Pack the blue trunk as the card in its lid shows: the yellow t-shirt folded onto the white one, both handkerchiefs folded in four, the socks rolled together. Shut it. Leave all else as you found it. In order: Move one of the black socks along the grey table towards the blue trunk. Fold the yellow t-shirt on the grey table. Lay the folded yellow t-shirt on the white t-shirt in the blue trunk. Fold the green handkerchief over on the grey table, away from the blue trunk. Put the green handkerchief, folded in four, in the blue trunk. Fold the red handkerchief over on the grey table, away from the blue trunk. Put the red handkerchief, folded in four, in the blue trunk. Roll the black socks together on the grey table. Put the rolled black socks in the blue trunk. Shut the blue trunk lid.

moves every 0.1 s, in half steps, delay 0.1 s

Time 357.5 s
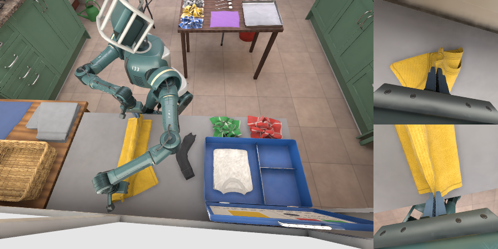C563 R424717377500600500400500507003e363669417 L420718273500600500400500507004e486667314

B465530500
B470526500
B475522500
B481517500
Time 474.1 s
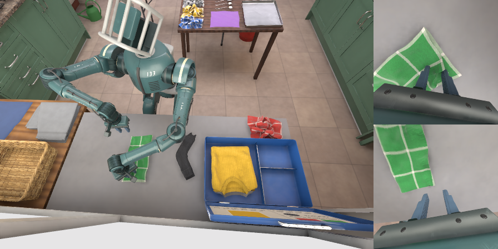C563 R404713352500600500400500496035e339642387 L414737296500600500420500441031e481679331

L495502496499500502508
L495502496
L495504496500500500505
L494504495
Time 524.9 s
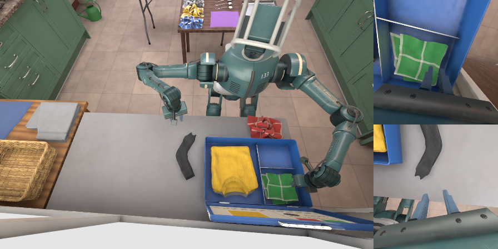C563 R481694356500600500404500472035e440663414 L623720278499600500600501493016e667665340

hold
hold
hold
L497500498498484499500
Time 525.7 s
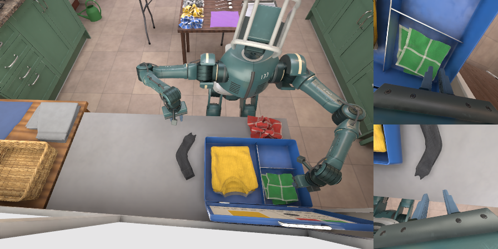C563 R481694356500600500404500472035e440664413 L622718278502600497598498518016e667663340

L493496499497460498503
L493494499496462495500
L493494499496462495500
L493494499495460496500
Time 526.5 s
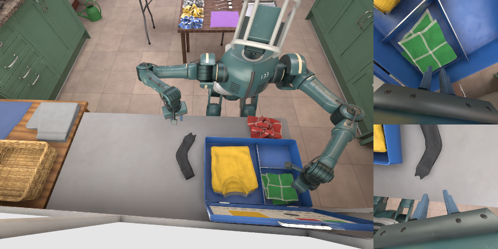C563 R481694356500600500404500472035e440664413 L619716277510599495575496566019e663661338

L493494499497460498500
L493494499497460498500
L493496499496462495500
L494494501496462495500
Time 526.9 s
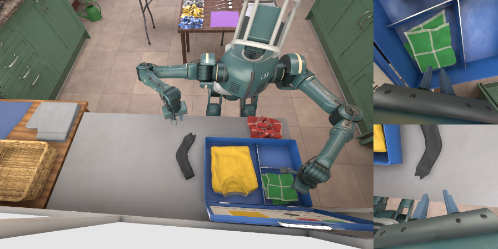C563 R481694356500600500404500472035e440664413 L617714277515599495550497586019e660660337

L492494501495460496500
L493494499495460496500
L493494499497462498500
L493494499497462498500
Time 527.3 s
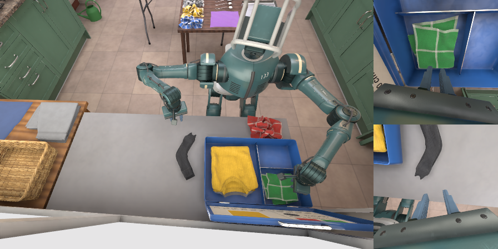C563 R481694356500600500404500472035e440664413 L616713277519598497524499597019e656659335

L494496501495464496500
L496498502497476498500
hold
hold
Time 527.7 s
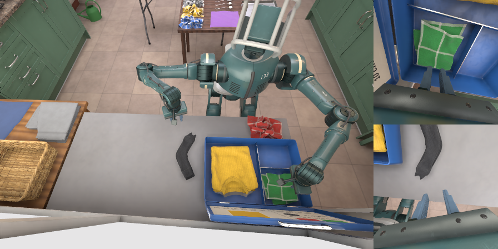C563 R481694356500600500404500472035e440664413 L615712278521598498506501600019e655659335

hold
L514518498501502498500
L530534498501500496500
L538544497501500496500
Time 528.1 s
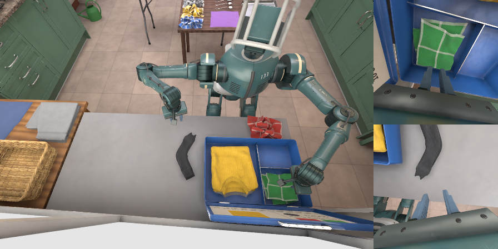C563 R481694356500600500404500472035e440664413 L617715277521598498507500600019e655660335

L535542497499500494500
L535542497499500494500
L532542497501500496500
L521542499
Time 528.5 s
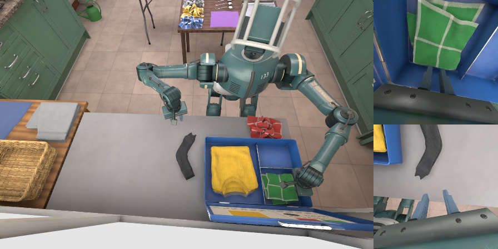C563 R481694356500600500404500472035e440664413 L625725277525597499507500600019e659664336

L508542499
L502540501
L500540500
L500524500
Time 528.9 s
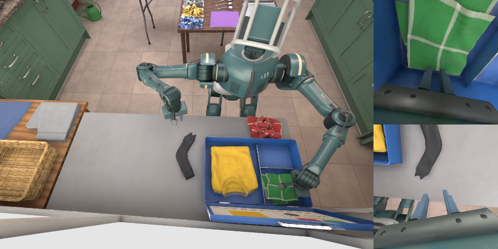C563 R481694356500600500404500472035e440664413 L626732277526597499507499600019e659668336

hold
hold
hold
hold
hold
hold
hold
L500502500
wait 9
L502502501500500500506
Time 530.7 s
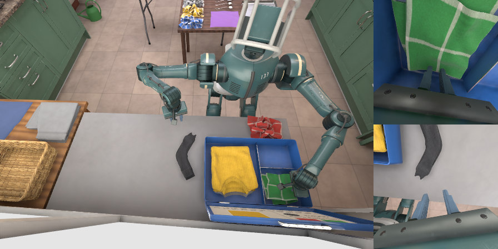C563 R481694356500600500404500472035e440664413 L626734277526597498507500600019e659669336

hold
hold
hold
L500500500500500500506
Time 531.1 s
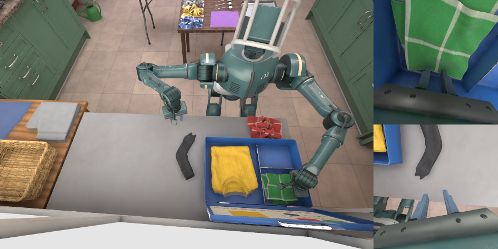C563 R481694356500600500404500472035e440664413 L626734277526597498507500600025e659669336

hold
L500502500500500500505
hold
L500502500500500500505
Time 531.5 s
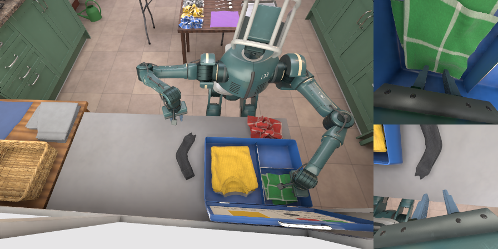C563 R481694356500600500404500472035e440664413 L626734277526597498507500600036e659669336

L500502500
L500504500500500500505
hold
L501502498500500500505
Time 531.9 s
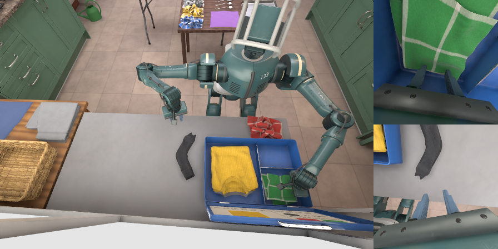C563 R481694356500600500404500472035e440664413 L626735277526597498507500600046e659669336

L503502500
L502502501500500500505
L500502500
L500502500501500498505
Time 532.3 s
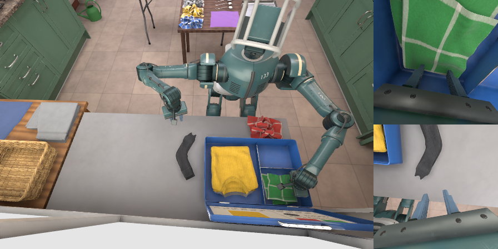C563 R481694356500600500404500472035e440664413 L626735277526597498507500600056e659669336

hold
L500504500500500500505
hold
L500502500500500500505
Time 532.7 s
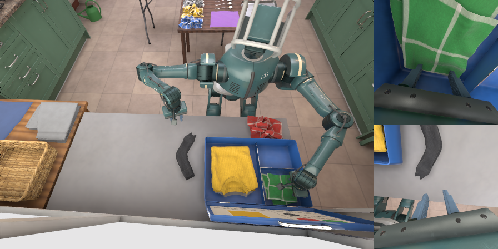C563 R481694356500600500404500472035e440664413 L626735277526597498507500600065e659669336

hold
L502502501500500500505
hold
L500504500500500500506
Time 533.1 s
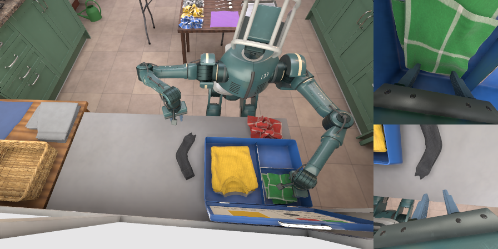C563 R481694356500600500404500472035e440664413 L626735277526597499507500600075e659669336

hold
L500502500500500500505
hold
L501504498500500500506
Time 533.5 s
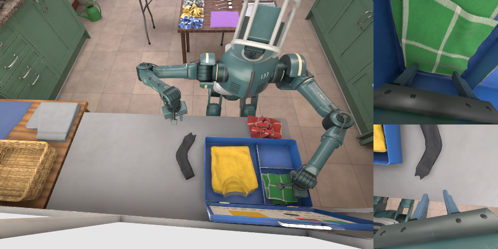C563 R481694356500600500404500472035e440664413 L626735277526596499507499600085e659669336

hold
L500502500500500500505
hold
L500502500499500502505
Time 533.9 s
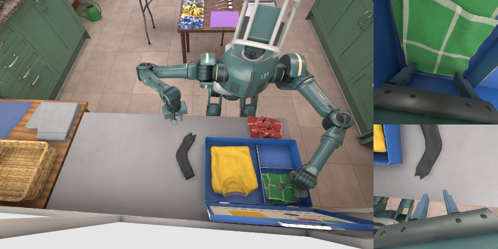C563 R481694356500600500404500472035e440664413 L626735277526596499507499600095e659669336

hold
L500504500500500500500
hold
L500502500
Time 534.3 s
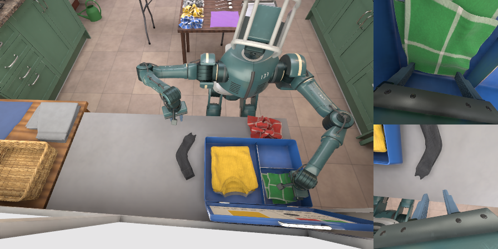C563 R481694356500600500404500472035e440664413 L626735277526597499507499600100e659669336

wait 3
L500488500
L502474501
L501464498
L500466500500502500497
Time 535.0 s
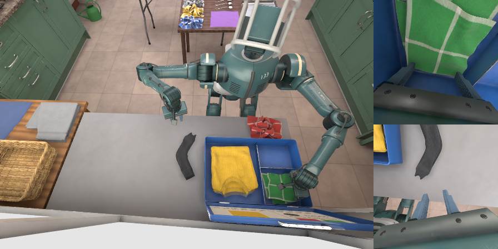C563 R481694356500600500404500472035e440664413 L626733277526597499507499600100e659668336

L492474504502516501500
L485482509504530505496
L484486511505538506500
L484488511505540504496
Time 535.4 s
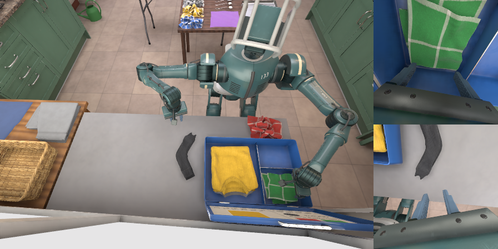C563 R481694356500600500404500472035e440664413 L625727278523597497521498598093e662665337

L484488511505540504500
L484488511505538504497
L484488511506538505500
L484488511506538505496
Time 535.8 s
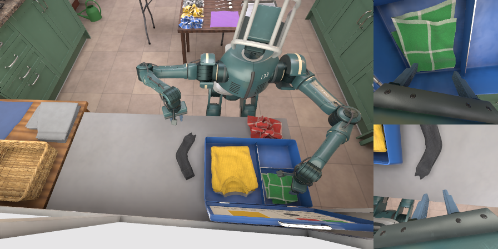C563 R481694356500600500404500472035e440664413 L622724280520598494545496589086e663664338

L483488512506538505500
L483488512504538505496
L484490511504538505500
L484490511505538504497
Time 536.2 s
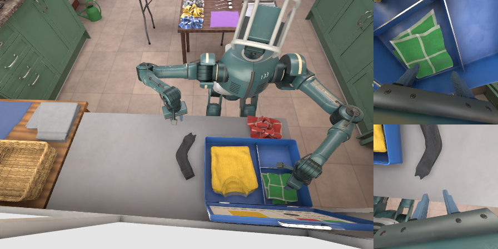C563 R481694356500600500404500472035e440664413 L618722282514599494568495573078e665664339

L483488512506540505500
L483488512506540505496
L484488511505538504500
L483488512505538504497
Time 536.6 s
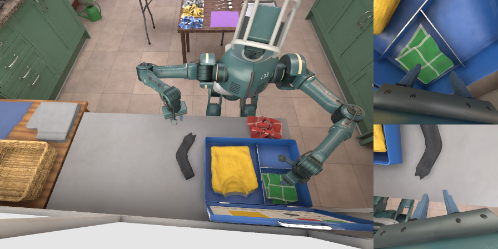C563 R481694356500600500404500472035e440664413 L615719284509599494586495551071e666663339

L483488512505538506500
L486488512505538506496
L486488512505538504500e500492500
L483488512505538504496e497488500
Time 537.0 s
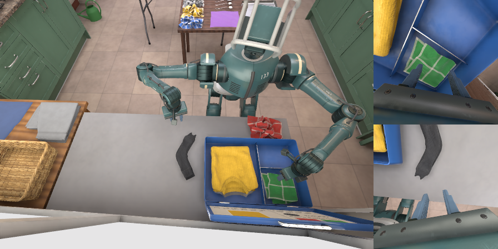C563 R481694356500600500404500472035e440664413 L612717287504600496597497525064e666663339

L482488514505538504500e496492499
L485490513506536505500
L489490507503524502500
hold
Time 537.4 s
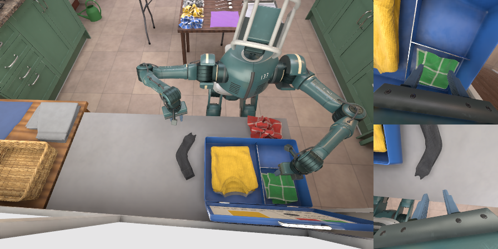C563 R481694356500600500404500472035e440664413 L608714290500600499600500498060e666661339

L500500500500500500500
hold
hold
hold
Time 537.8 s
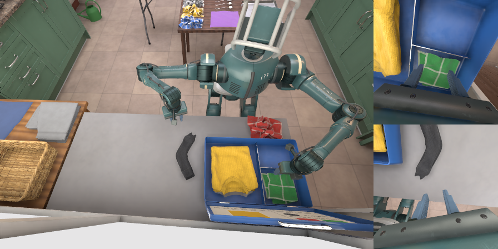C563 R481694356500600500404500472035e440664413 L608714290500600500600500494060e666661339

L489522504499500492500
L477544507501500483500
L468556508500500477500
L472552506499500479500
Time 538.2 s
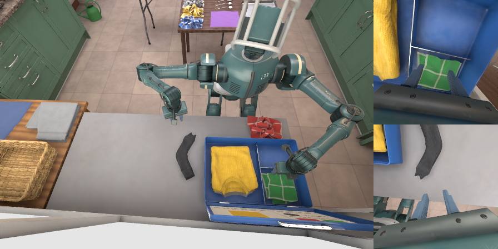C563 R481694356500600500404500472035e440664413 L605718291505600500600495494060e662662337

L484542505
L493532502499500494500
L500526500
L500526500500500500500
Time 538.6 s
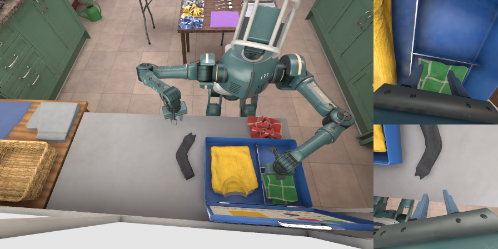C563 R481694356500600500404500472035e440664413 L602727292516599499599484494060e656665335

L500526500
L500524500
L500514500
hold
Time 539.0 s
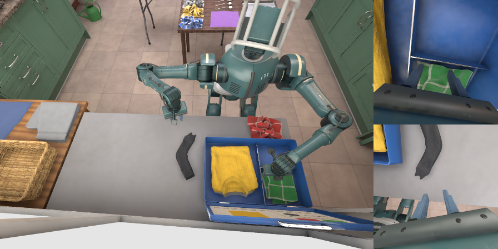C563 R481694356500600500404500472035e440664413 L602733292516599499599484494060e655668335

hold
L500500500
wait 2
L500502500
hold
L500502500
L500502500
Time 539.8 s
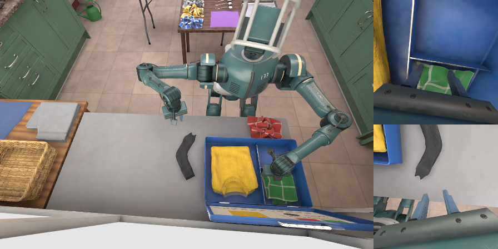C563 R481694356500600500404500472035e440664413 L602733292516599499599484494060e655668335

L500504500
hold
L500502500
L500502500
hold
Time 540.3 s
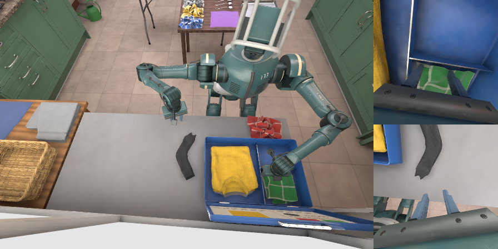C563 R481694356500600500404500472035e440664413 L602734292516599499599484494060e655668335

L503502500
L506502499
L508504499
L508504499
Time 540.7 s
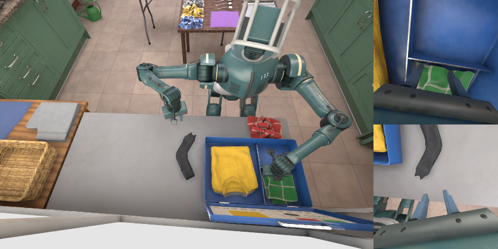C563 R481694356500600500404500472035e440664413 L602735292516599499599484494060e656669335

L508504499
L510502497
L511502499
L511502499
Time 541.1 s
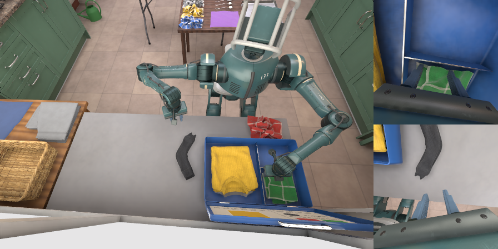C563 R481694356500600500404500472035e440664413 L604735291515599499599485494060e657669335

L508502499
L508500499
L508500499
L508500499
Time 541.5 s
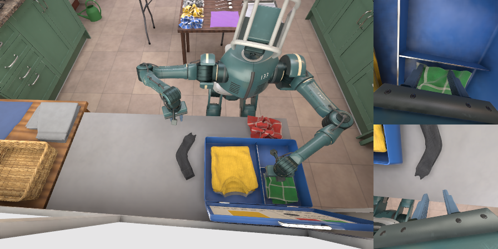C563 R481694356500600500404500472035e440664413 L606735291515599499599485494060e658669336

L508500499
hold
L500502500
hold
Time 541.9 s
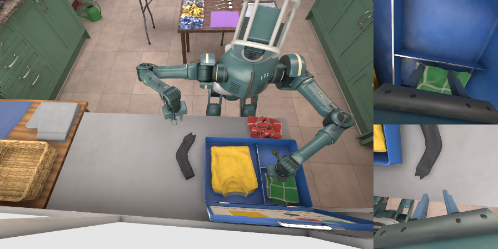C563 R481694356500600500404500472035e440664413 L607735291515599499599485494060e659669336

L500502500
hold
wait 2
L500490500
L500478500
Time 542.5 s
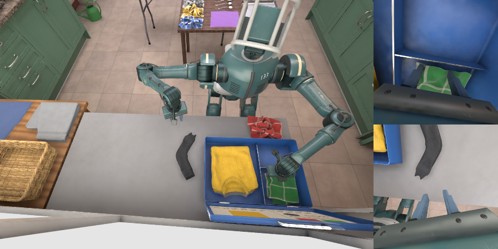C563 R481694356500600500404500472035e440664413 L607735291515599499599485494060e659669336

L500468500
L502466501
L505452506501500506500
L507440513501500511500
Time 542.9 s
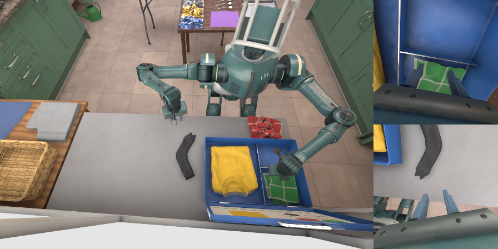C563 R481694356500600500404500472035e440664413 L607728291515599499599485494060e660666336

L508430516501500516500
L509430517502500514500
L509428517502502514500
L508434516500502513500
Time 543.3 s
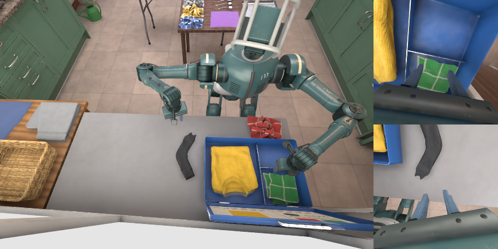C563 R481694356500600500404500472035e440664413 L609712295504600500600496493060e668660340

L505458509
L502486504500500503500
hold
hold
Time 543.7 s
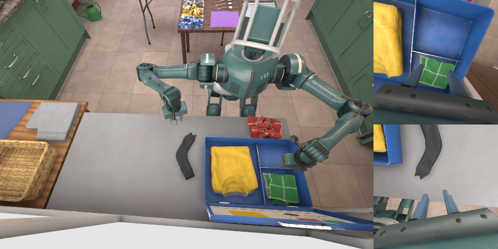C563 R481694356500600500404500472035e440664413 L610706296500600500600500493060e670659342

R516502499 L496498505500484500500
R531502499498502499500 L491496508500470500497
R540502498 L489494511502464501500
R538504499497500500500 L489494511502464501500
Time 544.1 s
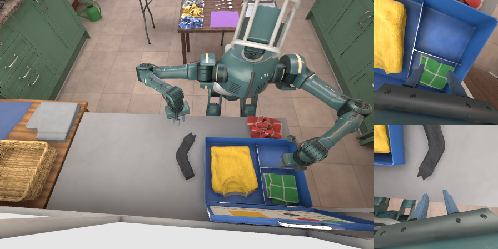C563 R485694356500600499404500473035e440663412 L609706297500600500600500507057e670658342

R538504497496500499500 L489494511500464500500
R538504497 L490496510500464500500
R538502499498502499500 L490496510500464500500
R538502499498502499500 L490496510502466501497
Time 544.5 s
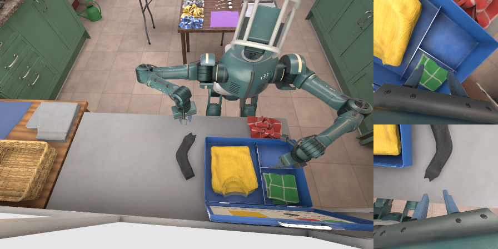C563 R494695355500600497404499473035e440660406 L606705300500600500593500536057e669657342

R538502497497502498500 L490494513502466501500
R538504497 L490494513500464500500e497488500
R538504499496500499500 L489494511500464500500e497488500
R538504499 L489494511500464500500e496490499
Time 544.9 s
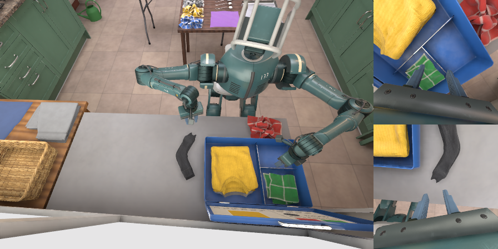C563 R501695355501600496403500474035e441657402 L605703302500600500583500556054e669656342

R538502499 L489496511503464500500
R538502497498502499500 L490496510502464501497
R538504497497502498500 L490496510500466500500
R537504498 L491494511500466500500
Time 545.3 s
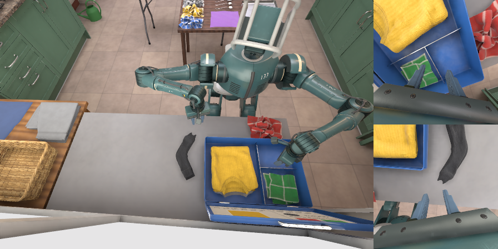C563 R508696354501600494403499475035e443654396 L602702304500600500566500575051e668655341

R538502499497502500500e516474469 L491494511500464500500
R540502498496502499500e518474471 L490494510500464500500
R540502498e515478471 L489494511500464500500
R537504498e517482468 L489494511502464501497
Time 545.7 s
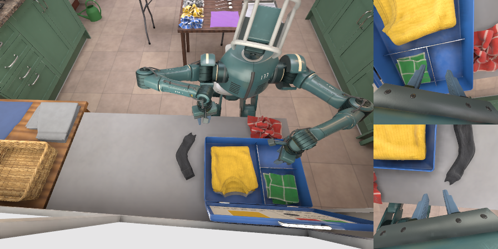C563 R517697354501600491403499476035e447649389 L600701306500600500544500590051e667654341

R537504498498500499500e520480468 L490496510502464501500
R538504497497502498500 L490496510500464500500
R540502498 L489494511500466500500
R538502499498502499500 L489494511500466500500
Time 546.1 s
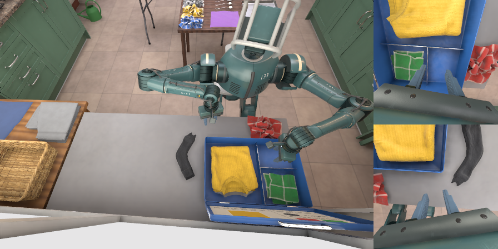C563 R524698354502599490403500477035e451645383 L598700308500600500520500598048e666652341

R538502499497500500500 L491494511500464500500
R537504498496500499500 L491494511500464500497
R538504499 L489494511502464501500
R540504498498502499500 L489496511502464501500
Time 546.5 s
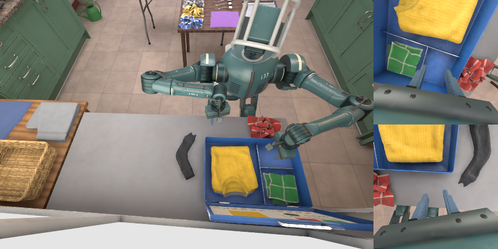C563 R532698354502599488403499478035e457641375 L596699311500600500494500600045e666651341

R538502497498502499500 L490496510500464500500
R538502497497502498500 L490494510500464500500
R537502498e534480476 L489494511500464500500e493484502
R538504499497500500500 L490494513500466500497
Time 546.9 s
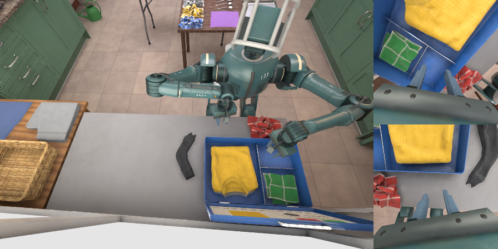C563 R541699353503599486402500479035e465637367 L593698313500600500465500594045e664648341

R538504499497500500500 L491496511500466500500
R538502499497502498500 L490494510502464501500
R537502498497502498500 L489496511503464500500
R537502498 L489494511500464500500
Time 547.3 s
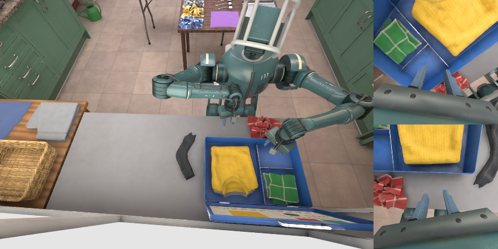C563 R549700353503599484402500480035e473634362 L591696316500600500442500582042e663646341

R540504498498500499500 L490494510500464500500
R540504498498502499500 L490494510500464500496
R537504498496502499500 L491496511500464500500
R537502498 L490496513500466500500
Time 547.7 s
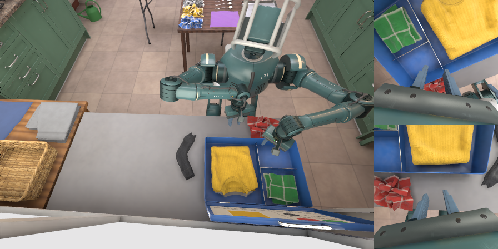C563 R556700353503598483402500481035e480633358 L589695318500600499425500566038e662645341

R538502499 L491494511502466501500
R538502499498502499500 L490494510502464501500
R537504498497502498500e541488489 L490494510500464500500
R535504497 L489496511500466500497
